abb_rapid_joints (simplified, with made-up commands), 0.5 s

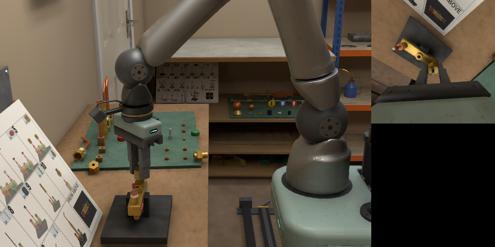R joints -8 14 12 117 -4 50 -20, 445 137 100, 1 0 -100, 68 -73 1, 26. Torso joints 477. Base. Camera 291 1065 549, 5 -94 -35, -100 -5 -2
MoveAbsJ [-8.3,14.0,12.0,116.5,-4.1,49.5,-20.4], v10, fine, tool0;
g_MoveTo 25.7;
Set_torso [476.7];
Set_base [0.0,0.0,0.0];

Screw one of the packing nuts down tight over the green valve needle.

MoveAbsJ [-17.3,14.0,1.7,116.6,-1.0,49.5,43.2], v100, fine, tool0;
g_MoveTo 0.0;
